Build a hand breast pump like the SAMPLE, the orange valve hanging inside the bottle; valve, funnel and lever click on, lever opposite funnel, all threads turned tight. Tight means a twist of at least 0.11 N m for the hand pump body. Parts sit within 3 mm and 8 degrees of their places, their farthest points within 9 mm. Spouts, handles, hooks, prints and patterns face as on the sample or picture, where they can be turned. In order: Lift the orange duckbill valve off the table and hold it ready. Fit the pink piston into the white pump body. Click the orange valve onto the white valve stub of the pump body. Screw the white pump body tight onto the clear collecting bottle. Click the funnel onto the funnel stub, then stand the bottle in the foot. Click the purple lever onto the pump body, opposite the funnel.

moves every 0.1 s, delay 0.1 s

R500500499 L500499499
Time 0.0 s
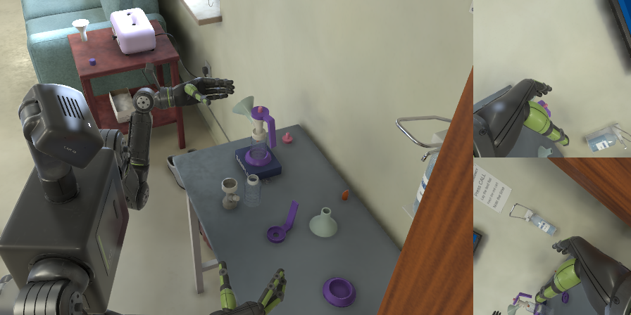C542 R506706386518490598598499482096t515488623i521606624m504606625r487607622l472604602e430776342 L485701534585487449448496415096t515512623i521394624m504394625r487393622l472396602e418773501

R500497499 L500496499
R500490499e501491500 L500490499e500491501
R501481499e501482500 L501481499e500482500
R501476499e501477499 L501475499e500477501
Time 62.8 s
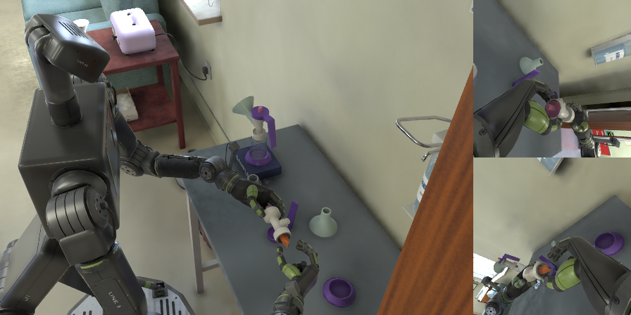C542 R532743427467507594594510532035t515522624i524572626m507572625r490540566l479539559e450751374 L522745459532493406412461473038t515480624i524426625m506427625r490458556l478458551e418761527

R498499505t500504499i499497499m500497499r500500499l500500499 Lt503478495
R497499505t500503500i500496500m500496500r500500501l501500500
R497500505t500503500r500500501
R498499504t500500501i500499500m500499500l500500501
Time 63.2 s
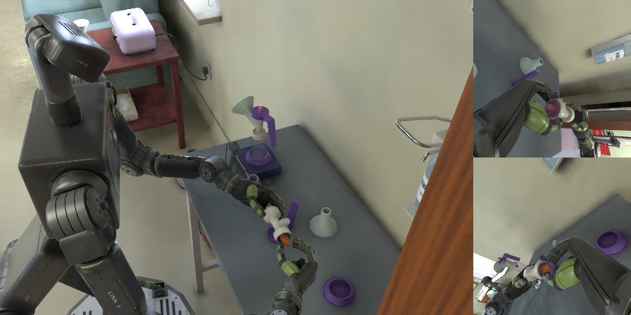C542 R531744429467507594594511532025t515527624i523567625m506567625r490540565l479539559e449752374 L522745459532493406412461473038t515480624i524426625m506427625r490458556l478458551e418761527

R498499504t500504499i500498499m500498499r500500499l500500499
R498499504t500504500i500497500m500497500r499500500l500499500
R498499503t500503499i500498500m500498500r500500499l500500499
R498498503t500503500i500497500m500497500r500500501l500500501
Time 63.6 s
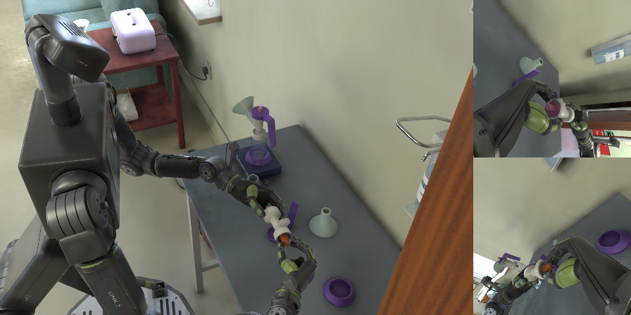C542 R531744431467507594594511532017t515531624i524563625m506563625r490540566l479539559e449752375 L522745459532493406412461473038t516480625i524426625m506427625r490458556l478458551e418761527

Rt500503500i500495500m500495500
Ri500496500
Rt500503500i500496500m500496500
R499499501t500499500i500495500m500501500
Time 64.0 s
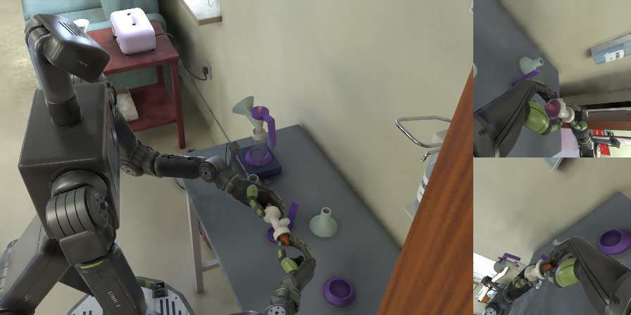C542 R530744431467507594594511532011t515533624i524559625m507559625r490540567l479539560e449753375 L522745459532493406412461473038t516480625i524426625m506427625r490458556l478458551e418761527

Rr500500499
Ri500495500
Rt500504499i499499499m500497499l500500499
Rt500506499i499499499m500496499r500500499
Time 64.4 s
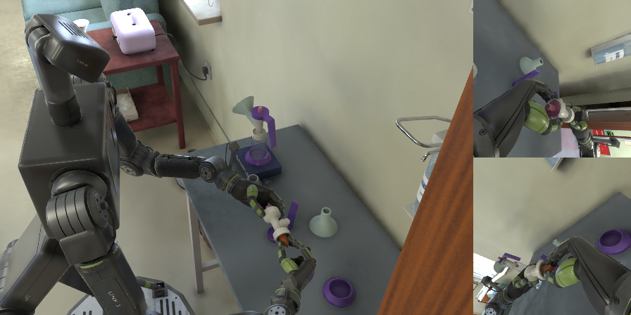C542 R530744431467507594594511532010t515532624i524554626m507560625r490540566l479539560e449753375 L522745459532493406412461473038t516480625i524426625m506427625r490458556l478458551e418761527

Rt500504499i499502499m500498499
R499499500t500499500i500506500m500503500
Rt500496500i500509500m500505500r500500501
Rt500495500m500505500l500500501
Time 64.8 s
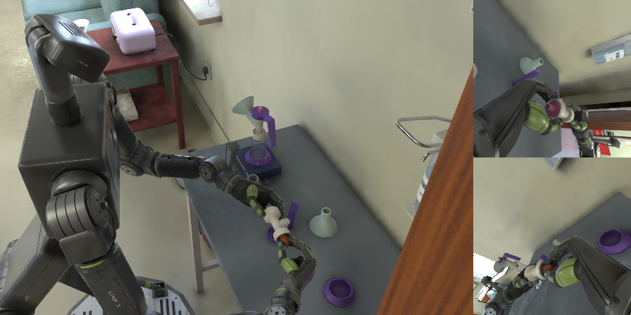C542 R530744431467507594594510533011t515533624i523558625m507561625r490540565l478539559e449753375 L522745459532493406412461473038t516480625i524426625m506427625r490458556l478458551e418761527

Rm500503500
Rt500499500
hold
R499499500i500501500
R499501499502501503500t501505499i500499500m500498499r500500499l501500499
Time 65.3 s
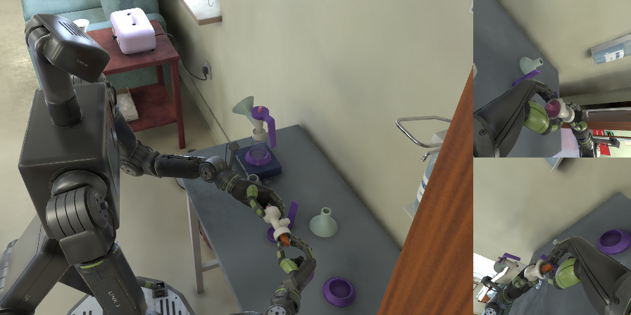C542 R531744431467507594594511532020t515529624i523564625m507565625r490540566l478539560e449753375 L522745459532493406412461473038t516480625i524426625m506427625r490458556l478458551e418761527

R499504498504501505500t501500500i500501500m499500500r499500500l501500500
R499503499503500504500t500503500i500499500m500498500r500500499l500500499
Rt500506498i500497499m500497499r500500497l500500498
Rt501511497i499495499m500495498l501500497
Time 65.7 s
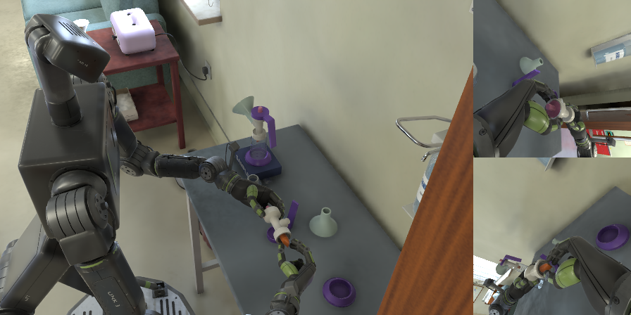C542 R531745430467501594594514532017t515532624i523564625m506563625r490540566l479539559e448753376 L522745459532493406412461473038t516480625i524426625m506427625r490458556l478458551e418761527

Rt500500501i500498501m500498501r500500501l500500501
Rt500497501i500502501m500501501
Rt500499500i500501500m500501500r500501500l500501500
Rt500497501i501499500m500500501r500500501l500500501
